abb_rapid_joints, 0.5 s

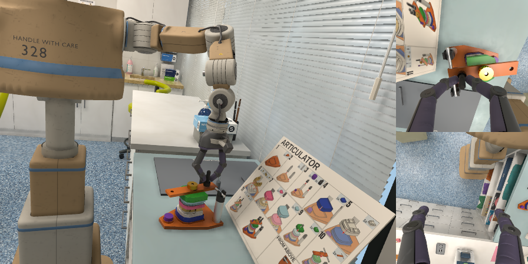R joints 142 28 -98 118 -83 48 89, 285 -196 424, 0 0 -100, 0 100 0, 126, tips 0 -74 146, 0 74 147. L joints 102 48 -125 80 -65 12 -140, 422 433 136, 0 0 -100, 12 -99 0, 11, tips 0 14 145, 0 -14 145. Torso joints 677. Base. Camera 1106 102 509, -88 36 -30, 33 93 15
T_ROB_R: MoveAbsJ [142.2,28.2,-98.1,117.9,-83.5,48.3,89.2], vmax, fine, tool0;
T_ROB_R: g_MoveTo 126.1;
T_ROB_R: Set_thumb [0.0,-74.4,146.1];
T_ROB_R: Set_index [0.0,73.6,146.7];
T_ROB_L: MoveAbsJ [101.9,47.5,-125.3,80.1,-64.7,12.2,-140.2], vmax, fine, tool0;
T_ROB_L: g_MoveTo 11.2;
T_ROB_L: Set_thumb [0.0,14.3,144.9];
T_ROB_L: Set_index [0.0,-13.5,145.5];
Set_torso [676.9];
Set_base [0.0,0.0,0.0];

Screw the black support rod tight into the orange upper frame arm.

T_ROB_L: MoveAbsJ [95.2,49.6,-112.0,77.8,-72.5,6.9,-77.7], vmax, fine, tool0;
T_ROB_L: g_MoveTo 10.7;
T_ROB_L: Set_thumb [0.0,14.3,144.8];
T_ROB_L: Set_index [0.0,-13.0,145.2];
